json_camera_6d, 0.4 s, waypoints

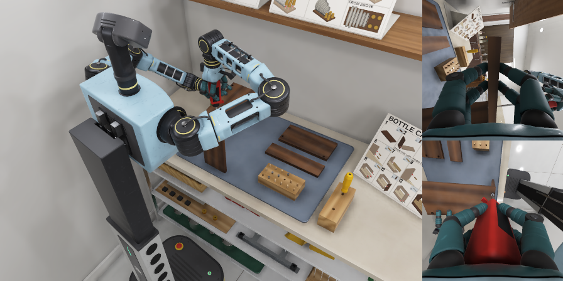R 15 -174 1371, 7 70 71, -54 62 -56, 15, tips 20 -15 128, 19 16 129, -19 18 129, -19 -18 130. L 73 -209 1603, 80 32 -50, -19 -67 -72, 9, tips 18 13 130, 19 -12 130, -19 -12 130, -19 12 130. Base. Camera 1291, -8 -70 -71
{"right": {"position": [0.015, -0.174, 1.371], "rotation": [0.837, 0.348, -0.423, -0.544, 0.622, -0.564], "gripper": 0.015, "thumb": [0.020, -0.015, 0.128], "index": [0.019, 0.016, 0.129], "middle": [-0.019, 0.018, 0.129], "ring": [-0.019, -0.018, 0.130]}, "left": {"position": [0.073, -0.209, 1.603], "rotation": [0.568, -0.674, 0.473, -0.188, -0.666, -0.722], "gripper": 0.009, "thumb": [0.018, 0.013, 0.130], "index": [0.019, -0.012, 0.130], "middle": [-0.019, -0.012, 0.130], "ring": [-0.019, 0.012, 0.130]}, "base": [0.000, 0.000, 0.000]}

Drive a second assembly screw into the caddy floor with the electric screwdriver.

{"right": {"position": [0.016, -0.169, 1.375], "rotation": [0.841, 0.343, -0.417, -0.537, 0.625, -0.567], "gripper": 0.000, "thumb": [0.019, 0.013, 0.111], "index": [0.020, -0.028, 0.094], "middle": [-0.018, -0.027, 0.095], "ring": [-0.018, 0.027, 0.095]}, "left": {"position": [0.074, -0.209, 1.603], "rotation": [0.565, -0.671, 0.479, -0.188, -0.671, -0.717], "gripper": 0.000, "thumb": [0.018, -0.017, 0.111], "index": [0.019, 0.032, 0.093], "middle": [-0.019, 0.032, 0.091], "ring": [-0.019, -0.031, 0.093]}, "base": [0.000, 0.000, 0.000]}
